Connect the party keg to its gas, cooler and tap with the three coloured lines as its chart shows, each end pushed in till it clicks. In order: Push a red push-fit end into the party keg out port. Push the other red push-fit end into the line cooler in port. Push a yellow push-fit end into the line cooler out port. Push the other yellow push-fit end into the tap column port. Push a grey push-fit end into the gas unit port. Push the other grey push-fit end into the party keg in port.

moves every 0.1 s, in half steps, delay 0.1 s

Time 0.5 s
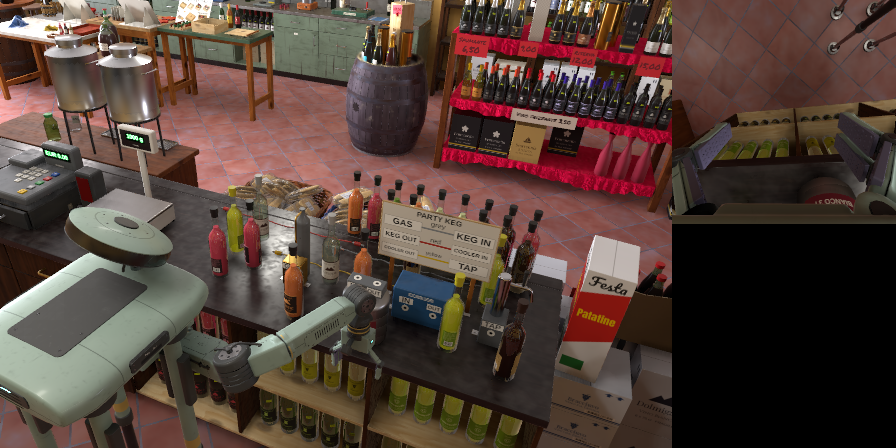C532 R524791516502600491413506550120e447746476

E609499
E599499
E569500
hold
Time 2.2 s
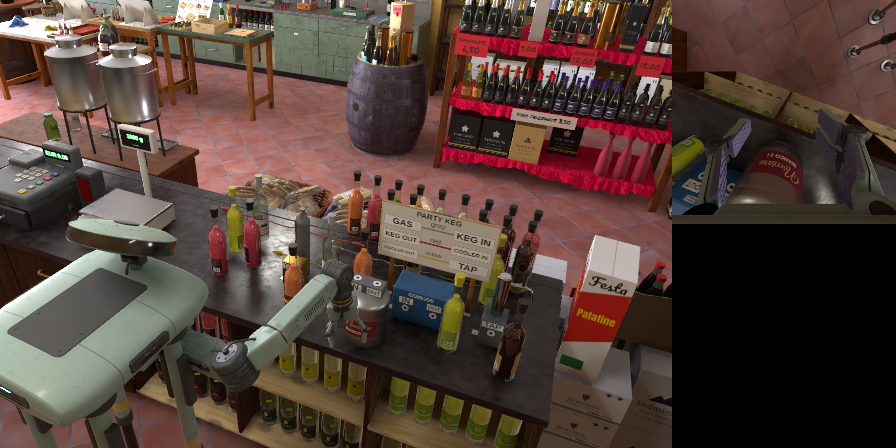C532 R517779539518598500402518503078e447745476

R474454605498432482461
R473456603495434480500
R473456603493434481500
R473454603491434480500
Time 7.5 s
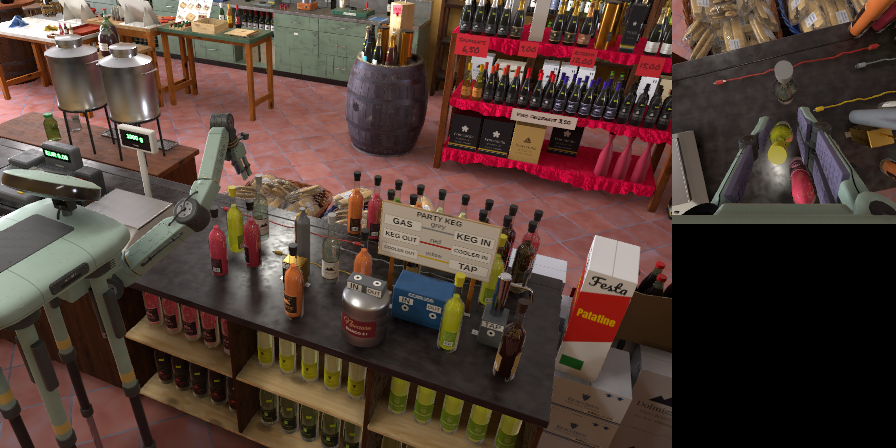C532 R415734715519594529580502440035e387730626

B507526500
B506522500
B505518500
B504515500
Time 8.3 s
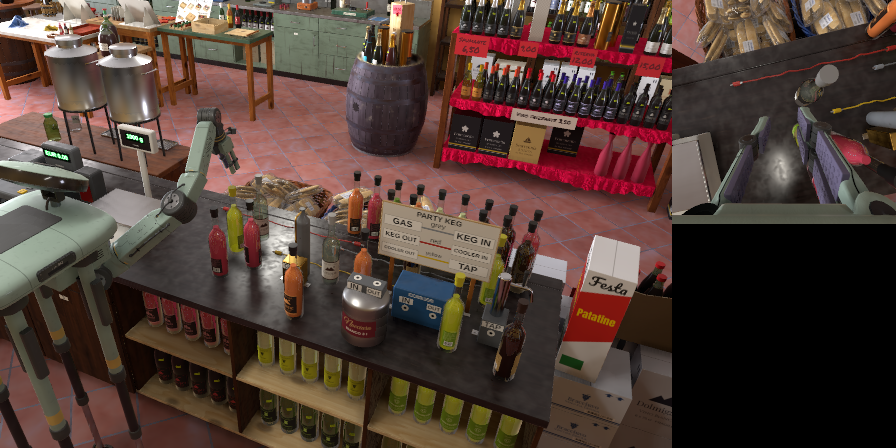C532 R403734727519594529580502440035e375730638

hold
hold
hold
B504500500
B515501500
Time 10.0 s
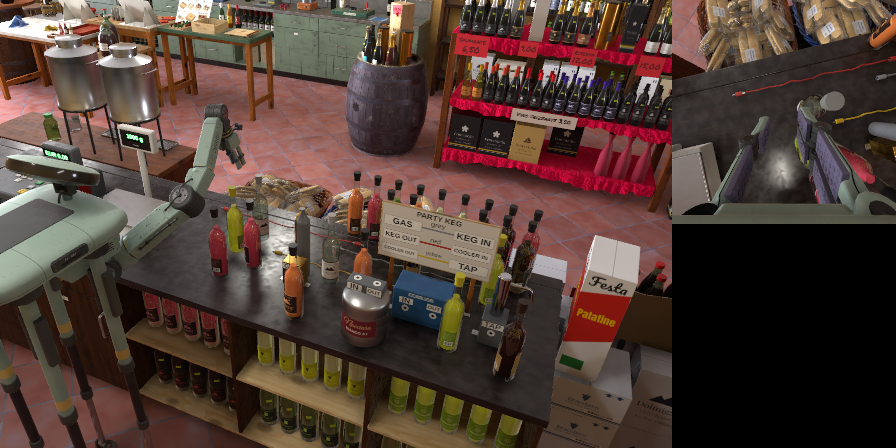C532 R408734736519594529580502440035e379730648

R483504523494490496500
R466510546491480493500
R455520565487470492500
R451534577484458491500
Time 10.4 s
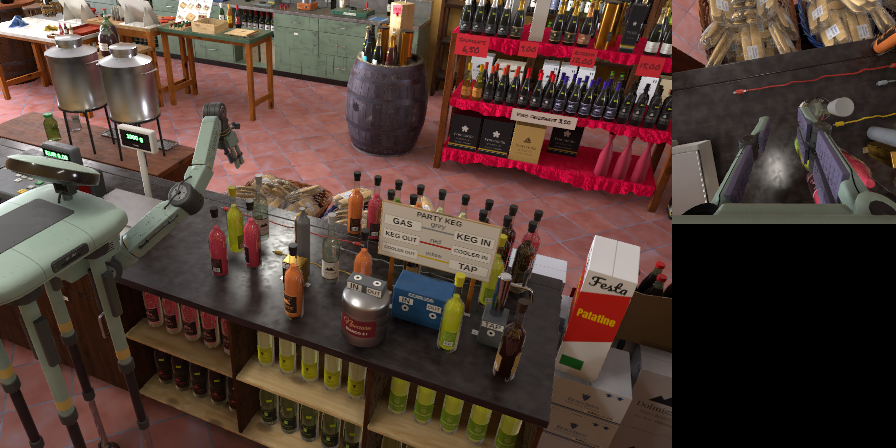C532 R404735741519594527584498447035e377730653

R453550581482448492500
R458564577483440495500
R464574570487438498500
R470586564489432500500
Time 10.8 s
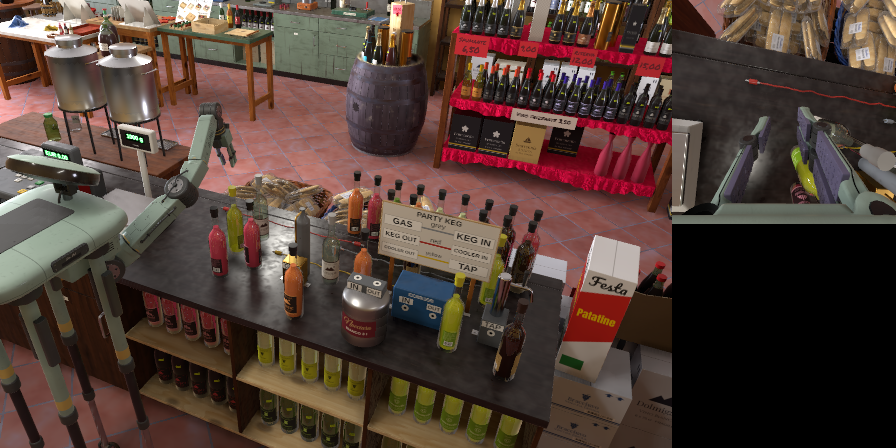C532 R394745758515596521597489480035e368733670

R478590557492432501500
R484596550495432504500
R487598547498432505500
R491598539502434506500
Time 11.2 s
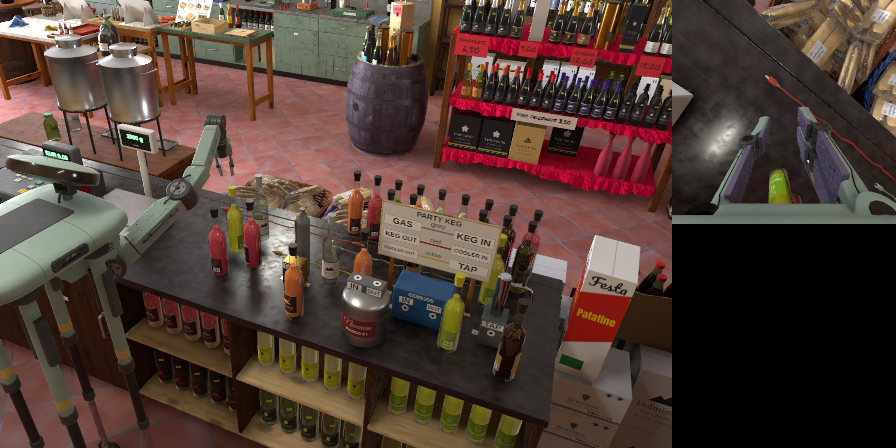C532 R389764770504598519595490530035e366743680

R494600536505436507500
R499602532506438506500
R498606530508438505500
R501600525511444507500
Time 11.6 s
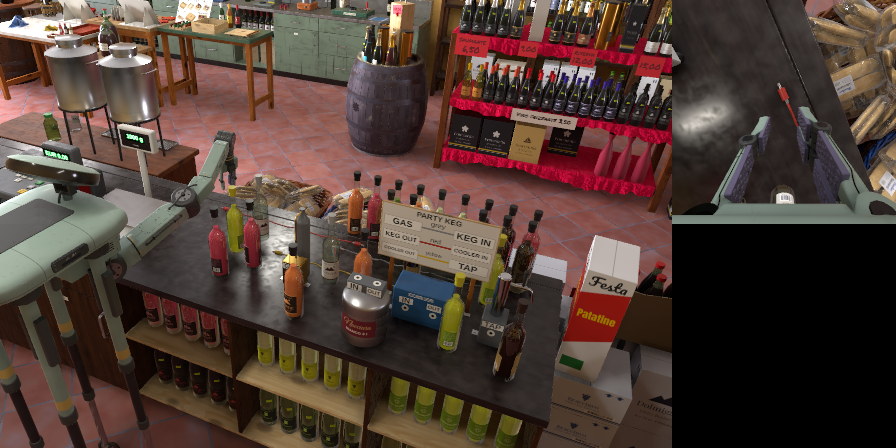C532 R388785778490598520571493570035e367755685

R501588521511452507500
R501566515508468504500
R499540509504484501500
R499518503
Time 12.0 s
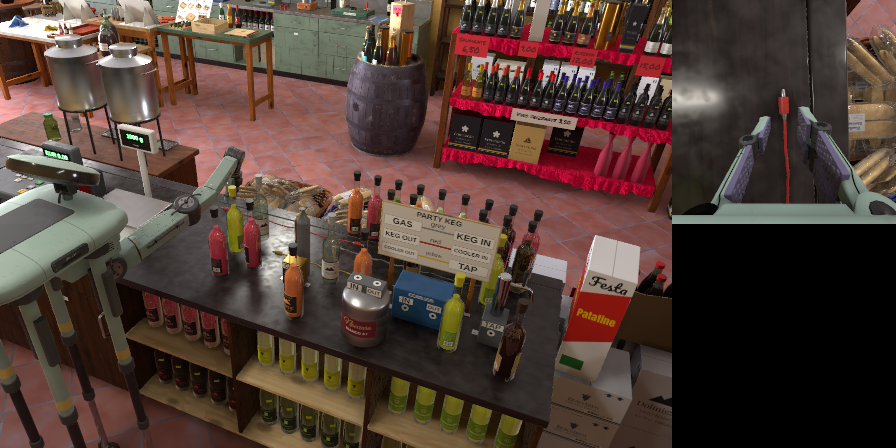C532 R388804782479596521544490589035e366765689

hold
R500500500500500500500
hold
hold
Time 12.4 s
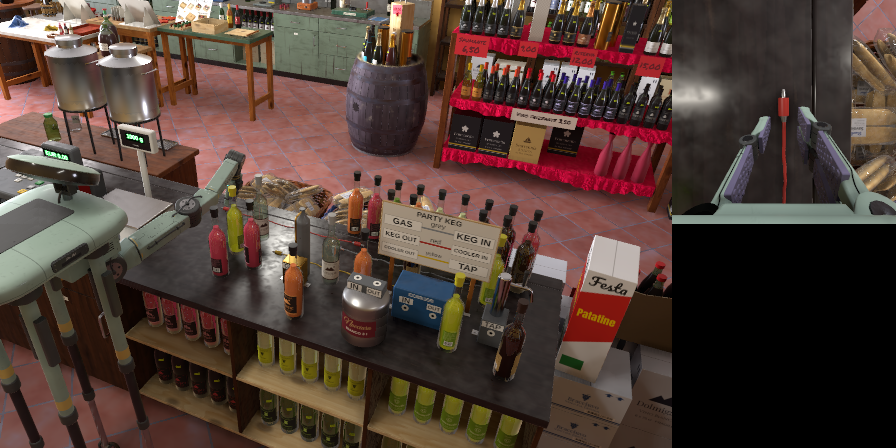C532 R388806783478595521542490590035e366766688

R500506500500500500494
R499514503500498500500
R498526505
R494534506500496500500
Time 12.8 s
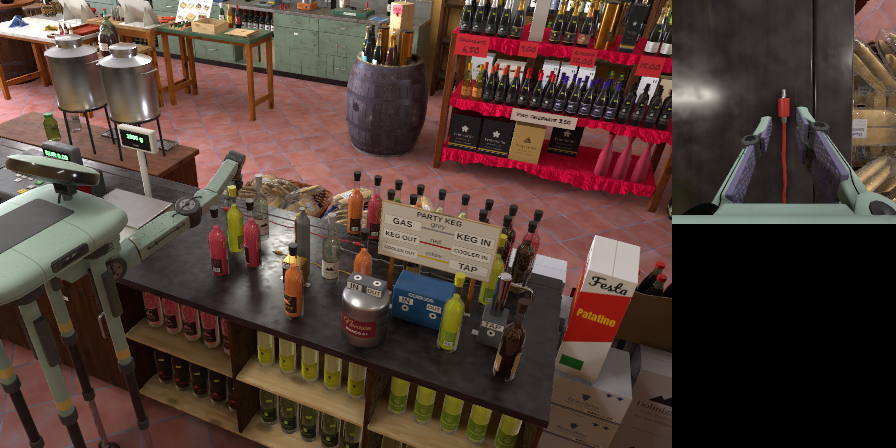C532 R387807783478595521541490591029e366767689

R492540507
R492538507
R494530506
R496518506
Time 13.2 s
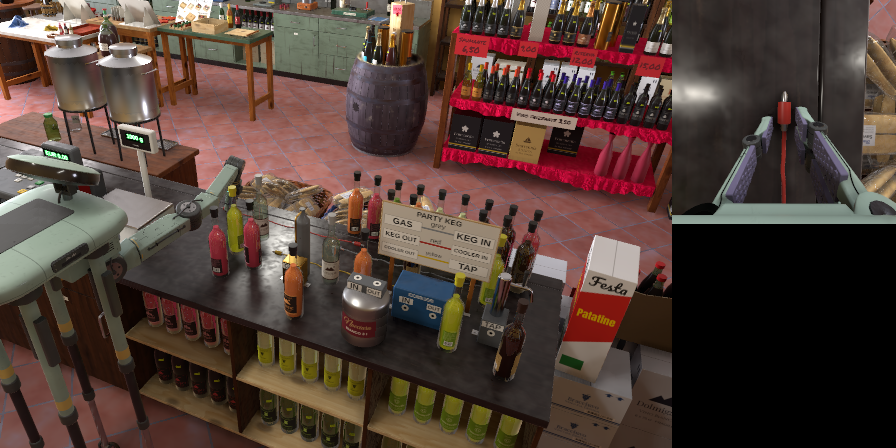C532 R386815784478595520539490591029e366771689

hold
hold
hold
hold
R497502499
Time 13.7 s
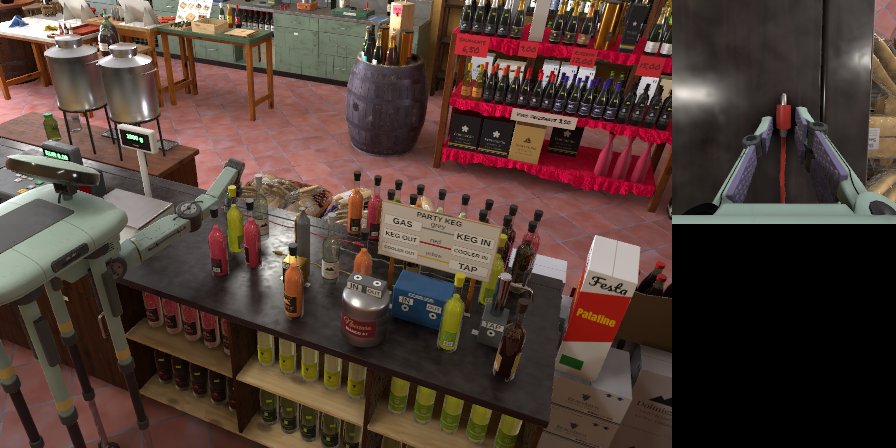C532 R385817785478595520539490591029e366772689

R497504499
R500506500
hold
R500506500
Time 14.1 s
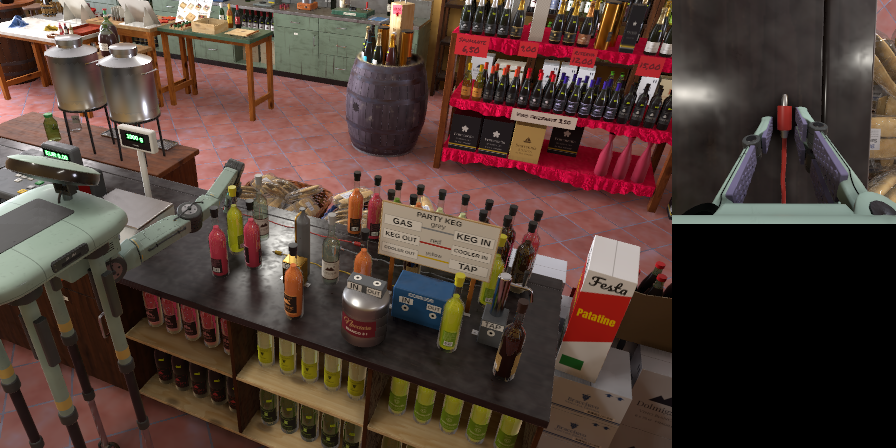C532 R385818785478595520539490591029e367773689

R500500500
hold
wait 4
R500500500500500500472
hold
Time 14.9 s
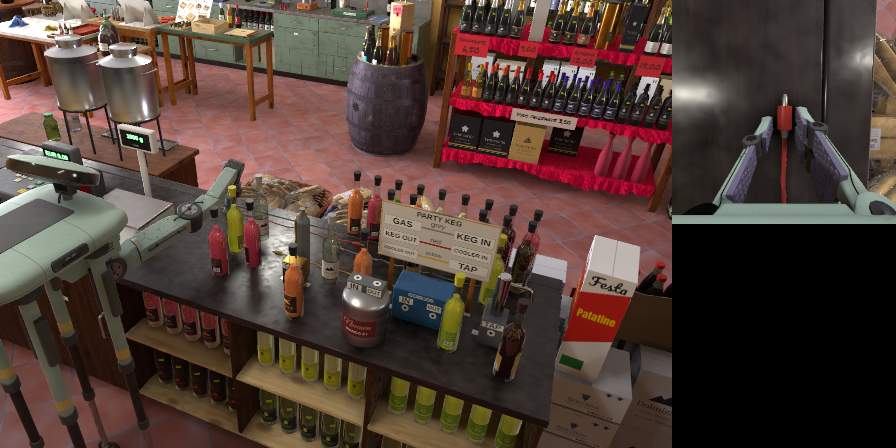C532 R385818785478595520539490591029e367773689

hold
hold
hold
hold
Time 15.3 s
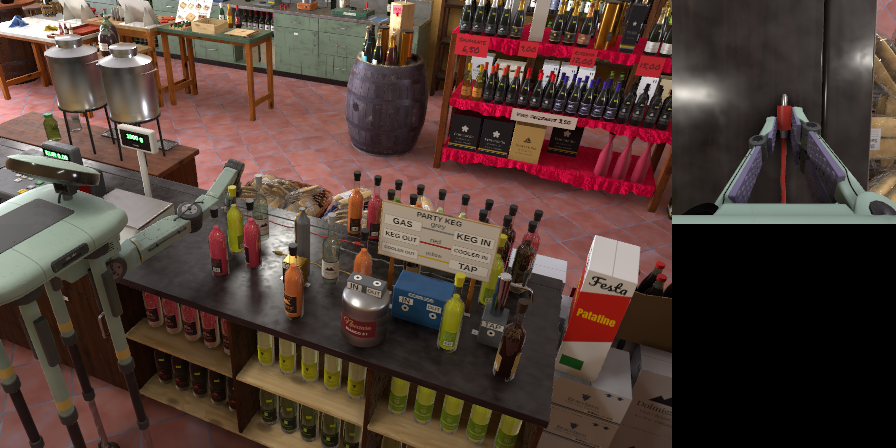C532 R385818785478595520539490591018e367773689

hold
hold
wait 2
R500488500500502500500
R498470501
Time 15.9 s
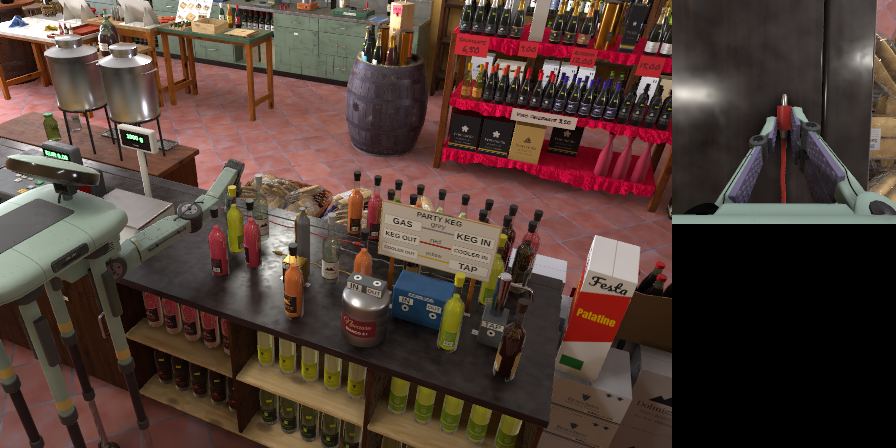C532 R385818785478595520539490591017e367773689

R494444500499506496500
R490420502498510494500
R485402501500514494500
R481396500502518493500
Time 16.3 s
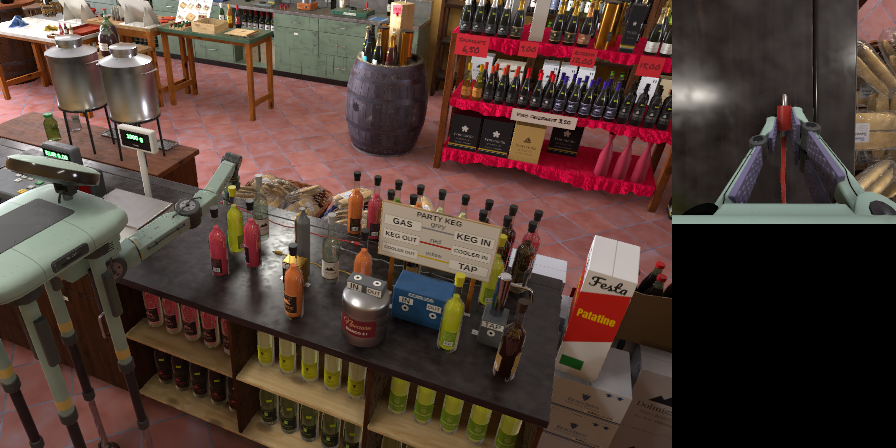C532 R384807785481596521543489590017e365767689

R483396500503520490500
R482396498504520492500
R480394497504520494500
R481394494507522495500
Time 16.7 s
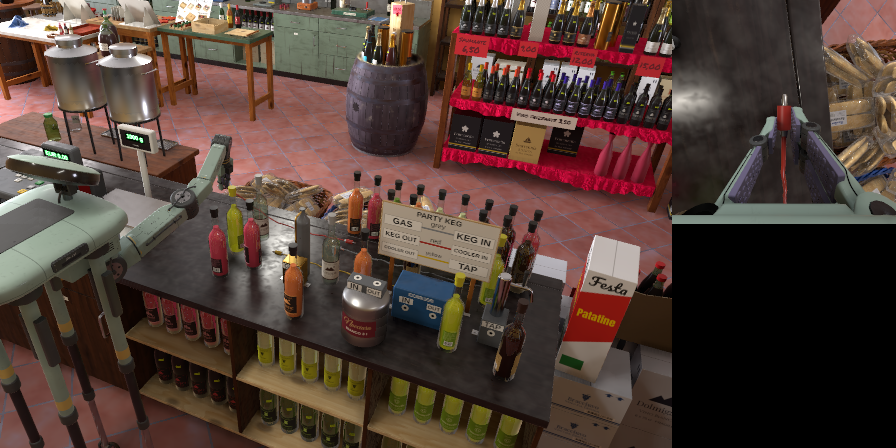C532 R380785785489596525554485583017e364756687

R482394492509522495500
R483394489511522496500
R483396489514520497500
R483396487515520499500
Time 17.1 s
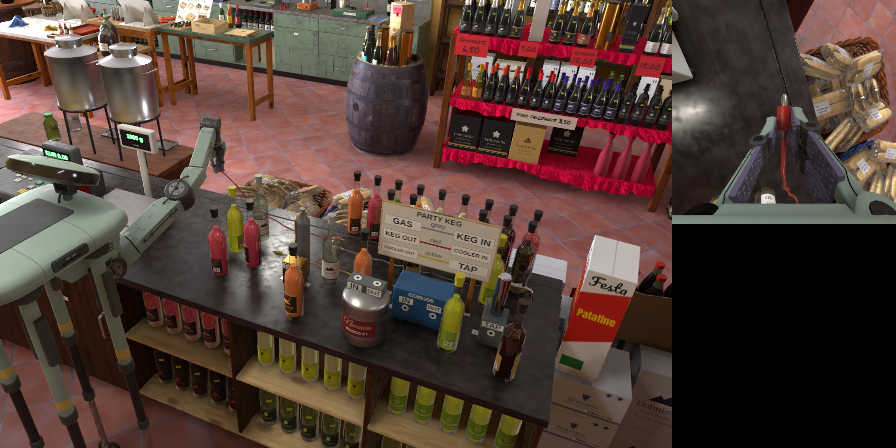C532 R377763783497595532566478572017e362745684

R486396484517520500500
R484396480520518501500
R487396477522518503500
R487398477523518505500e507470468
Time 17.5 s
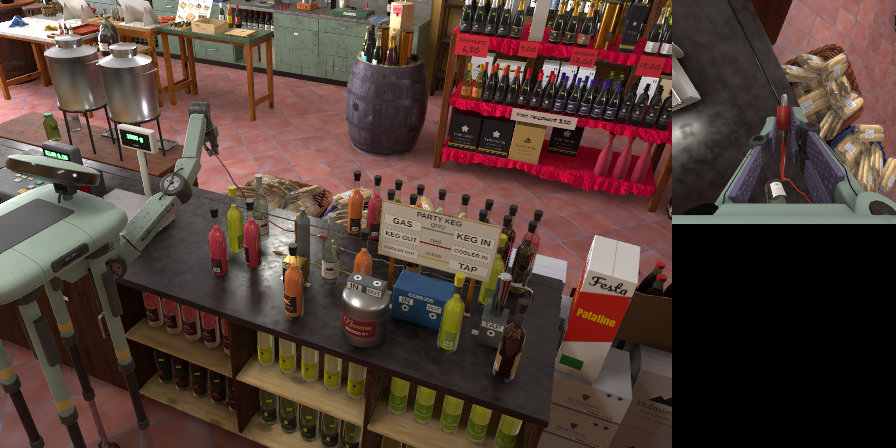C532 R373741780503590543575470558017e362735678

R487396475524516508500e511480471
R487398471525514510500e514488474
R490398467527514511500e518488466
R490402465529514511500e521496469
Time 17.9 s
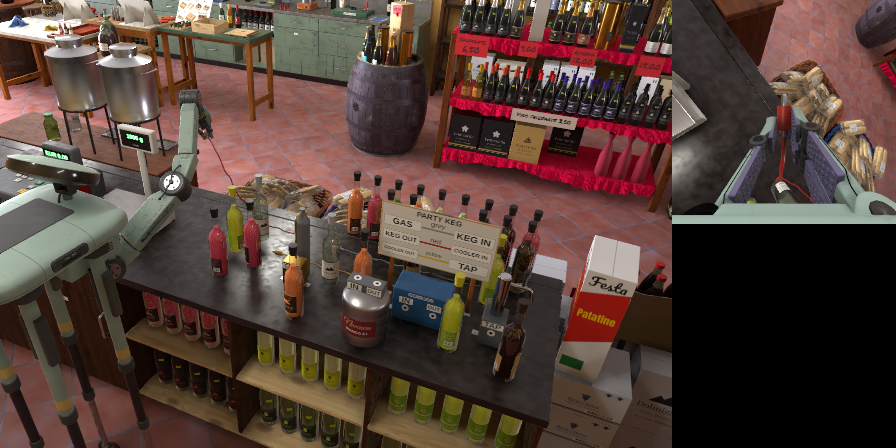C532 R370719774505581558583465543017e364730671

R490400461532512512500e526498465
R491404458533510514500e527502469
R491404457534508518500e526508472
R490402455537508519500e525508470
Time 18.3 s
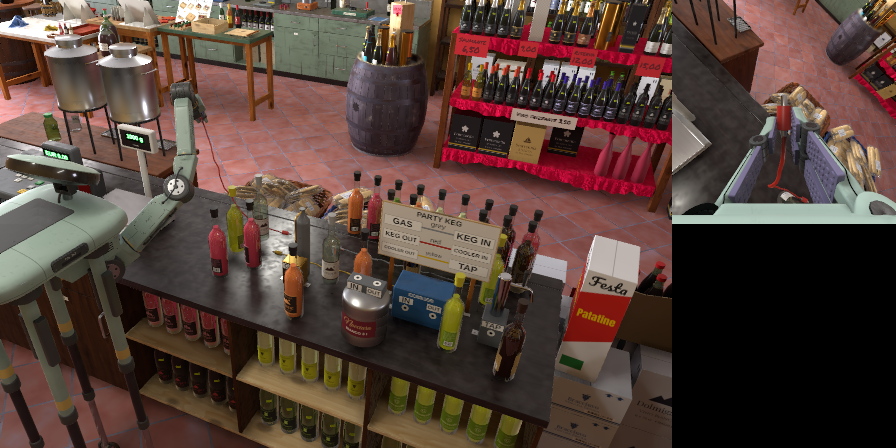C532 R368698766504567574589464527017e369729665

R491406452539506520500
R489406446541504519500
R489406445542502521500
R489412445540502524500
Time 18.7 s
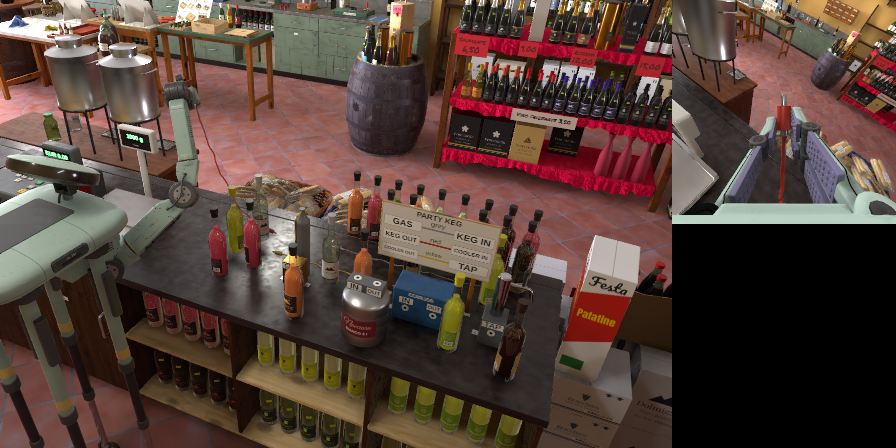C532 R366678756500543590595472513017e375730657

R485410442541502526500
R483412440541500526500e523522481
R480420444539498524500e518522491
R479428448536498523500
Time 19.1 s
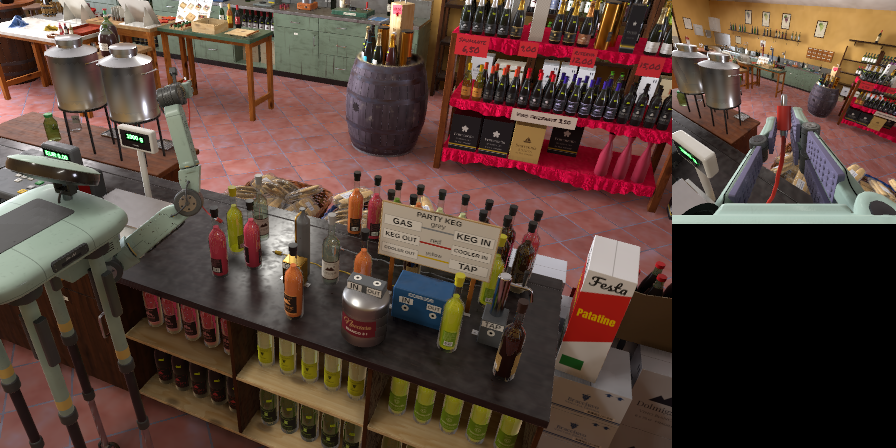C532 R363659743496515599599486506017e380733651

R484448461527500516500
R489466474519500510500
R495484491
R497496499503498501500
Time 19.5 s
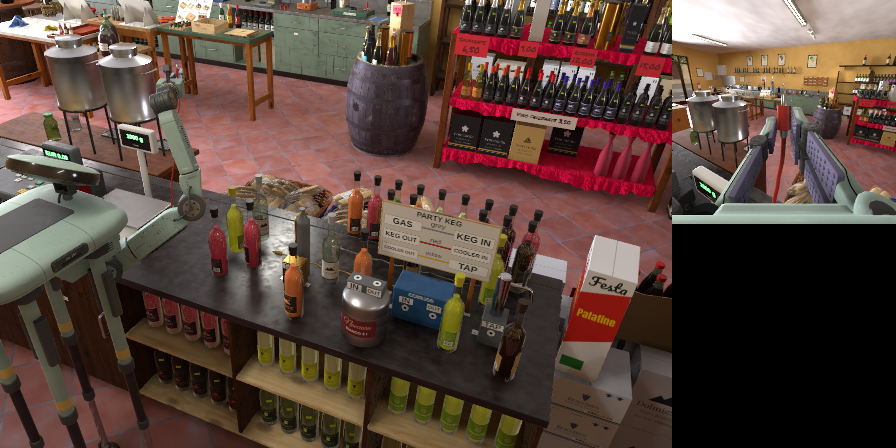C532 R359647734495494600600498505017e382736649

hold
hold
hold
hold
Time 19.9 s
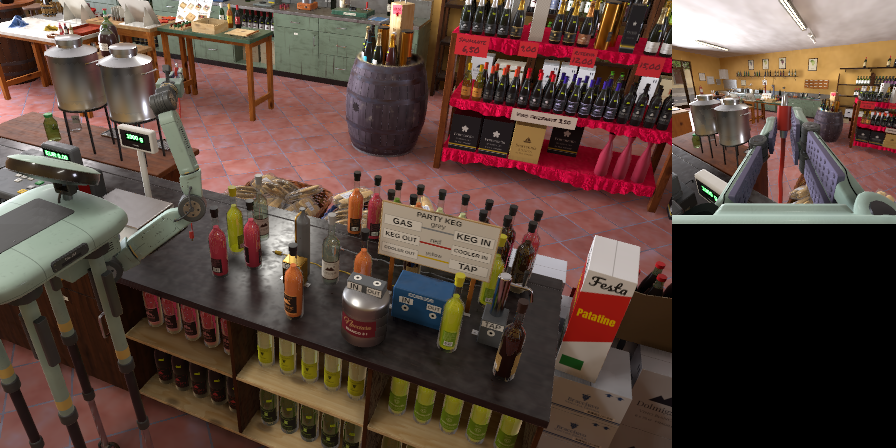C532 R359647734494493600600498506017e382736649

hold
hold
hold
hold
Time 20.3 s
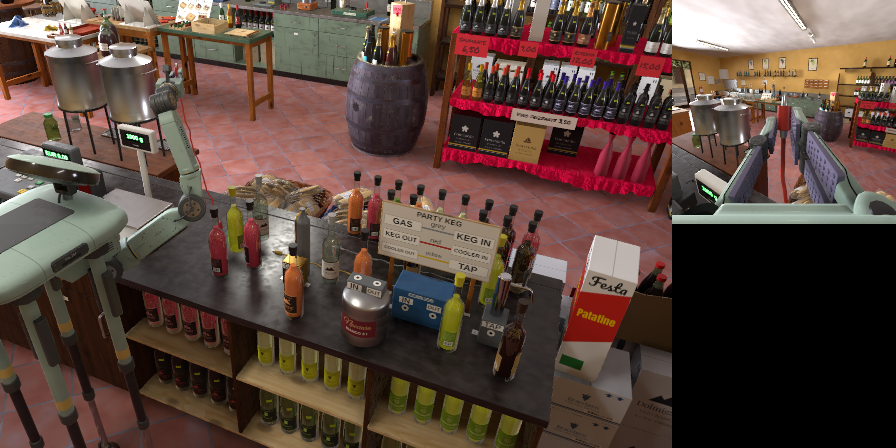C532 R359647734494493600600498506017e382736649

hold
hold
hold
hold
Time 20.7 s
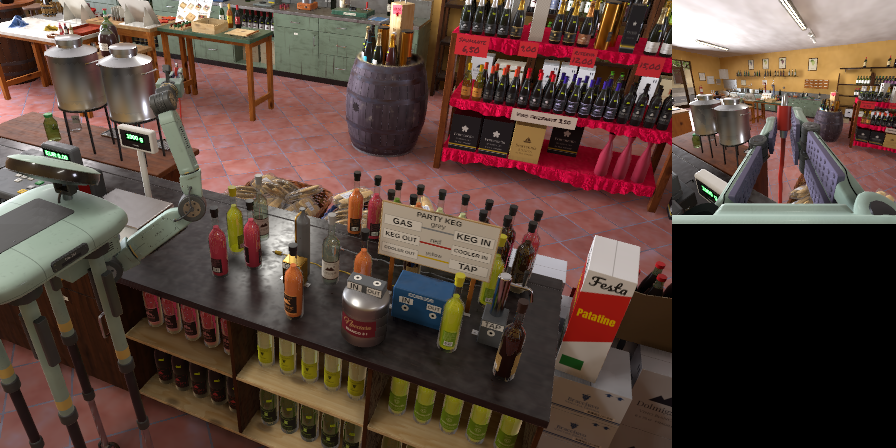C532 R359647734494493600600498506017e382736649

hold
hold
hold
hold
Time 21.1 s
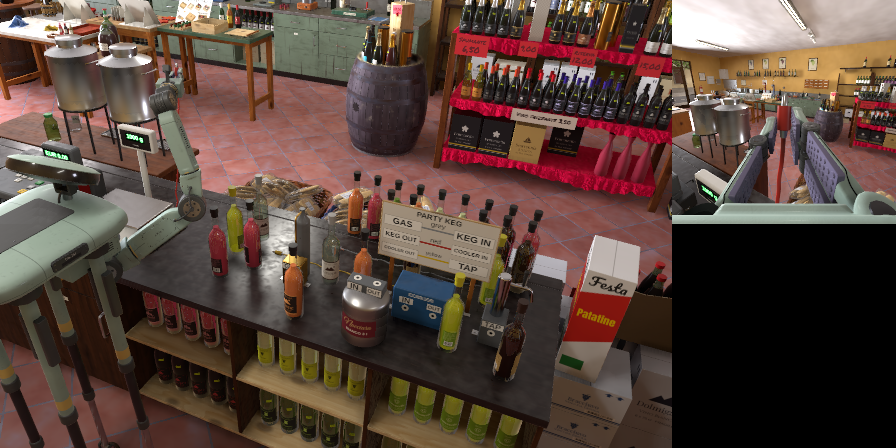C532 R359647734494493600600498506017e382736649

hold
hold
hold
hold
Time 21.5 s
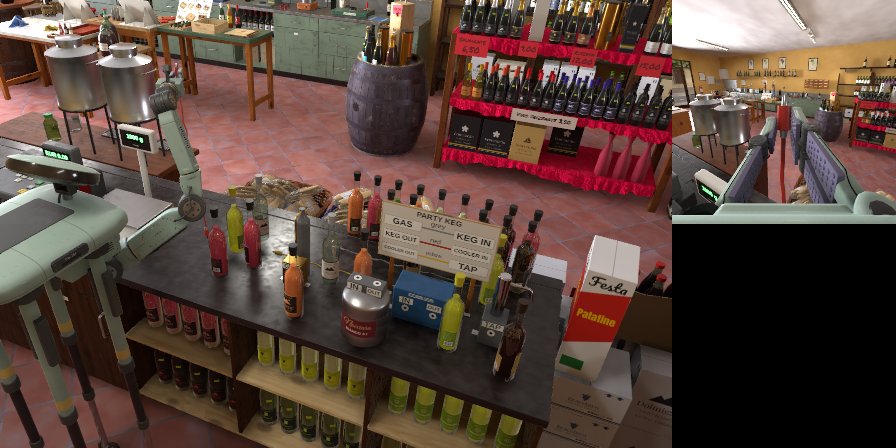C532 R359647734494493600600498506017e382736649

hold
hold
hold
hold
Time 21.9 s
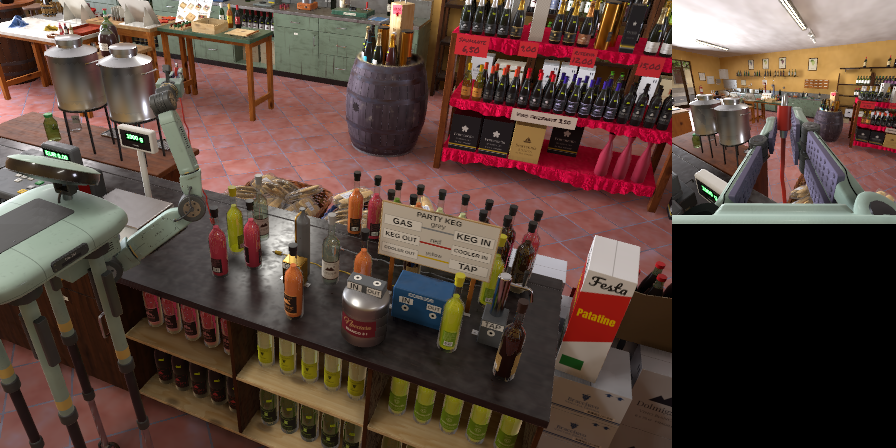C532 R359647734494493600600498506017e382736649

hold
hold
hold
hold
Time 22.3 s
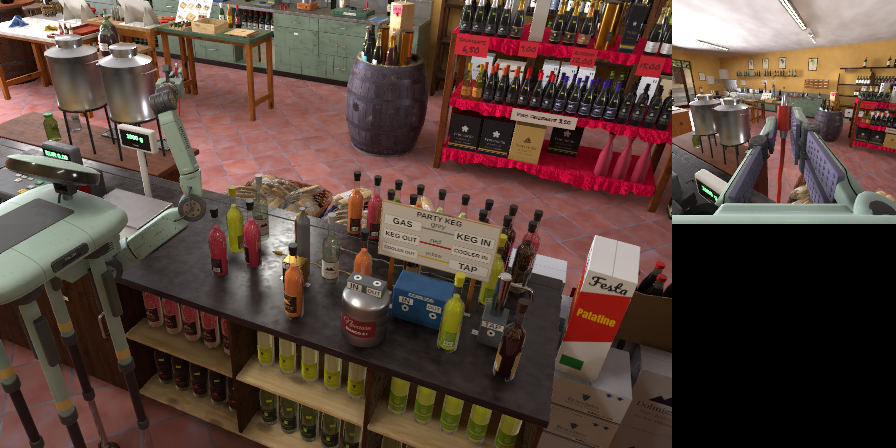C532 R359647734494493600600498506017e382736649

hold
hold
hold
hold
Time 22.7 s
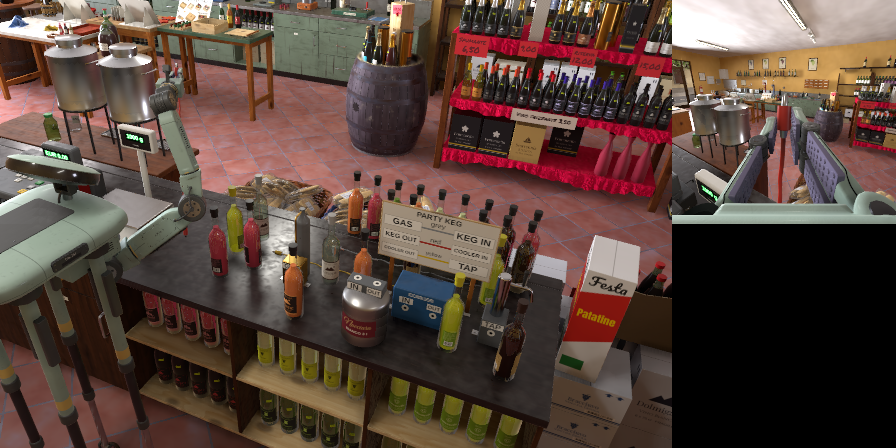C532 R359647734494493600600498506017e382736649

hold
hold
hold
hold
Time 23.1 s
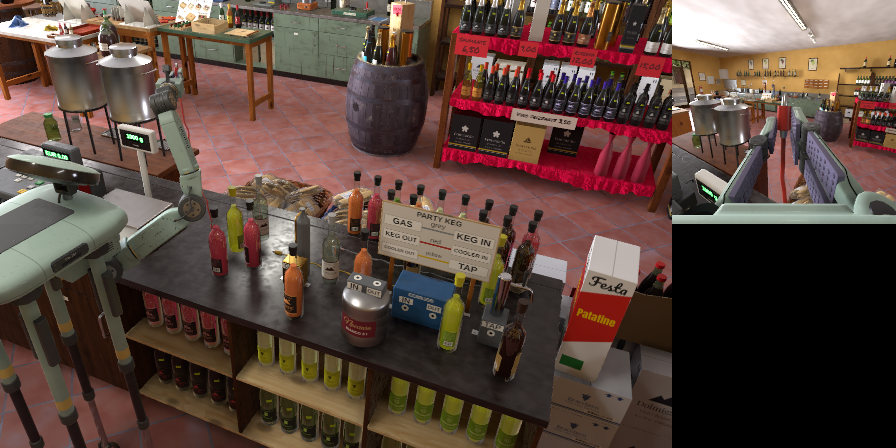C532 R359647734494493600600498506017e382736649

hold
hold
hold
hold
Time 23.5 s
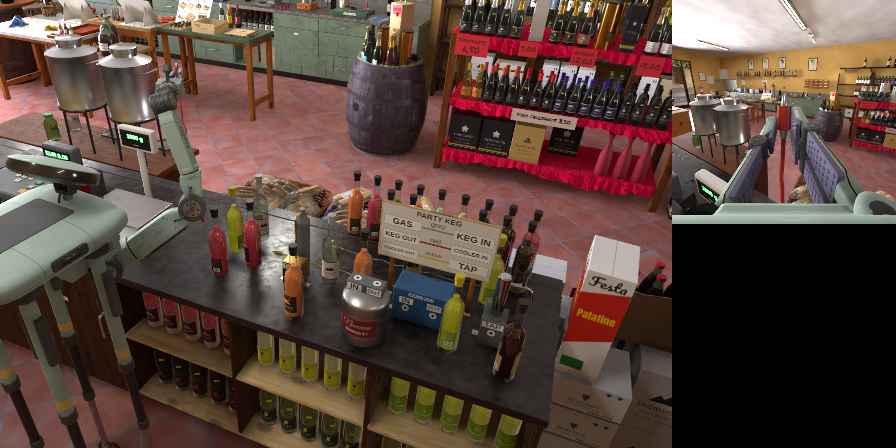C532 R359647734494493600600498506017e382736649

hold
hold
hold
hold
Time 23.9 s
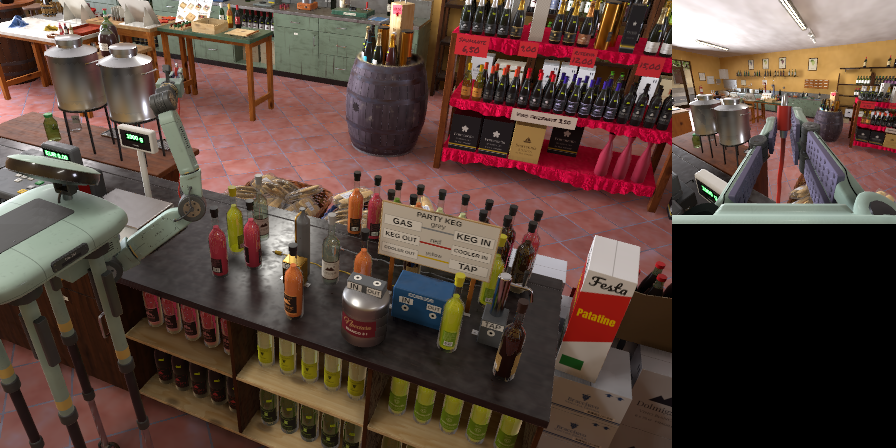C532 R359647734494493600600498506017e382736649

hold
hold
hold
hold
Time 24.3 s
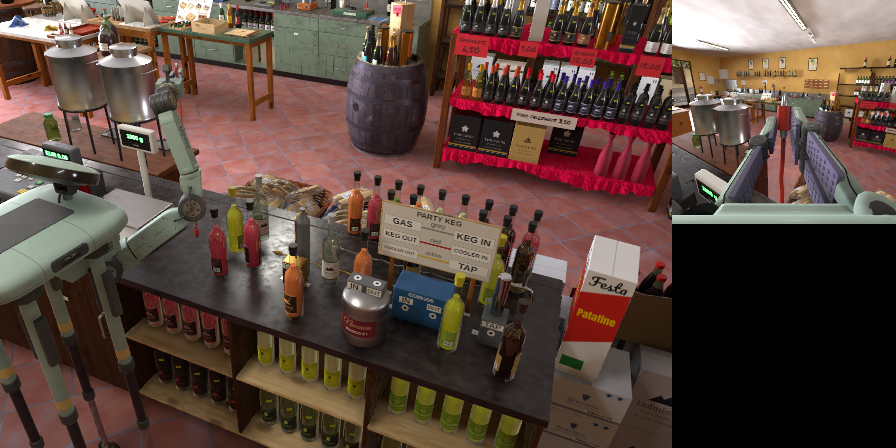C532 R359647734494493600600498506017e382736649

hold
hold
hold
hold
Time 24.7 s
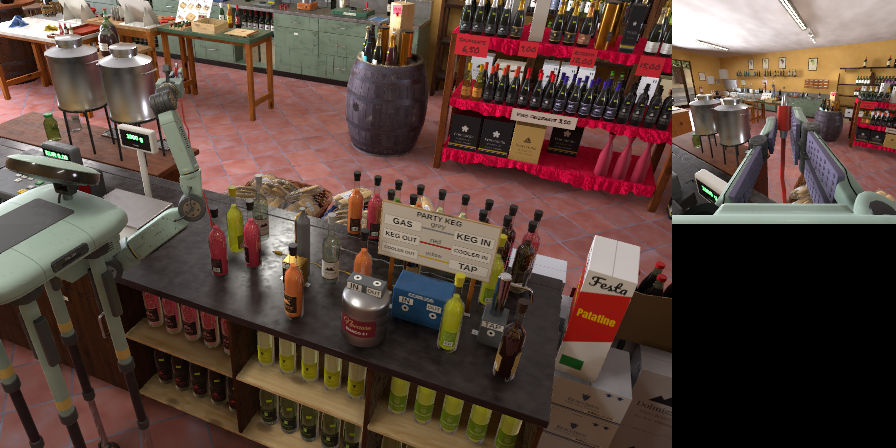C532 R359647734494493600600498506017e382736649

hold
hold
hold
hold
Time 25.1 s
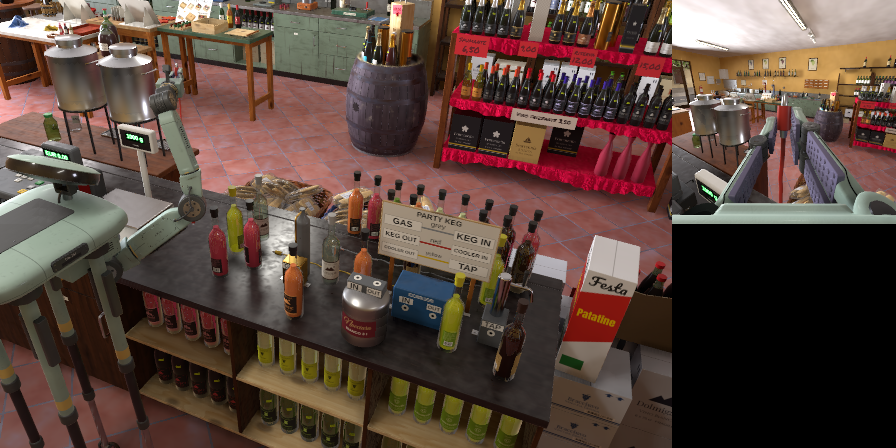C532 R359647734494493600600498506017e382736649

hold
hold
hold
hold
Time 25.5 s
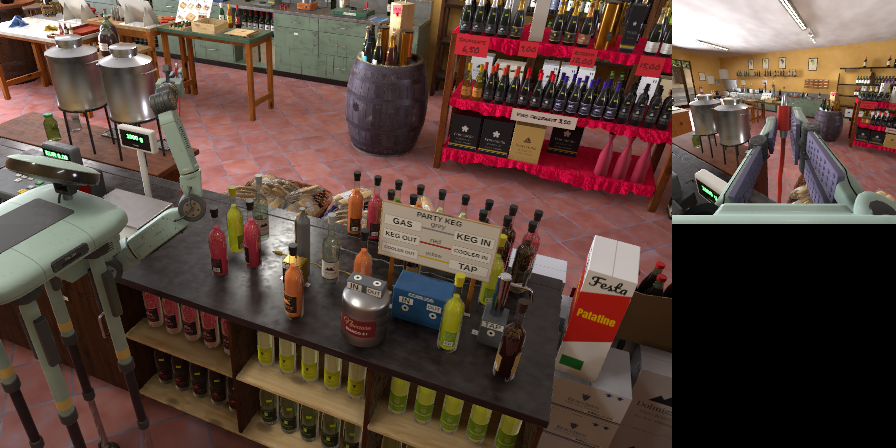C532 R359647734494493600600498506017e382736649

hold
hold
hold
hold
